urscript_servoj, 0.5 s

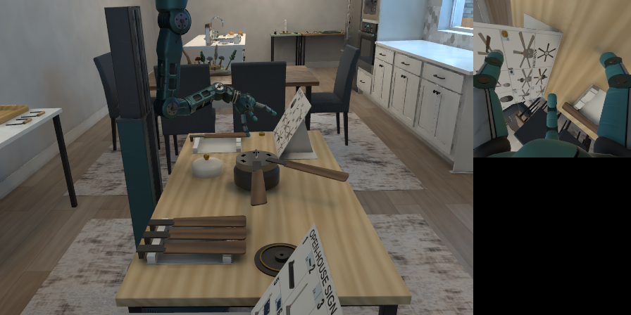R joints -39 -18 120 -50 -49 -105, 410 157 192, 52 25 -82, -84 28 -45, 125, tips 0 -90 150, 77 45 150, -28 16 152. Torso joints 782. Base. Camera 324 -1631 723, -1 93 -37, 100 0 -3
servoj([-0.6735, -0.3118, 2.1026, -0.8728, -0.8604, -1.8338])
rq_move(40)
set_thumb([0.000, -0.090, 0.150])
set_index([0.077, 0.045, 0.150])
set_middle([-0.028, 0.016, 0.152])
set_torso([0.782])
set_base([0.000, 0.000, 0.0000])

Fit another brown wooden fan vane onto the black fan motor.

servoj([-1.0981, -0.1825, 1.9678, -0.8008, -1.0191, -1.9115])
set_middle([-0.029, 0.016, 0.153])
set_base([0.000, 0.000, 0.0001])
